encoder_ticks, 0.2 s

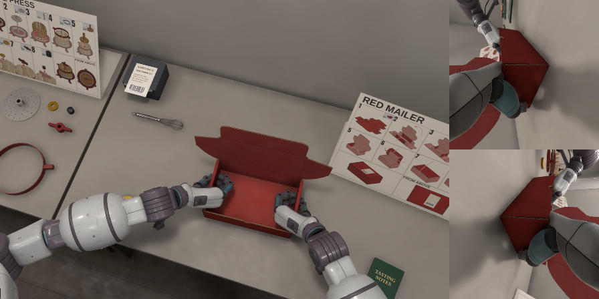R joints 58 49 -53 105 59 -32 -69, 751 -152 828, 77 1 -64, -5 100 -5, 4, tips 22 42 153, 29 65 151, 6 66 150. L joints 59 46 -57 111 33 -36 -37, 727 100 830, 75 8 -66, -11 99 0, 8, tips 15 -44 151, 30 -71 153, 6 -74 153. Torso joints 473. Base. Camera 325 -127 2194, 35 16 -92, 35 -94 -3
2712,2610,1442,3244,2717,1684,1262,4,22,42,153,29,65,151,6,66,150,2718,2574,1394,3310,2418,1637,1626,8,15,-44,151,30,-71,153,6,-74,153,473,0,0,2048

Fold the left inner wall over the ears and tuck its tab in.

2714,2621,1416,3226,2826,1763,1150,0,26,79,136,29,53,145,7,65,149,2699,2566,1392,3278,2377,1689,1611,0,22,-42,152,30,-76,154,6,-76,154,471,0,0,2048
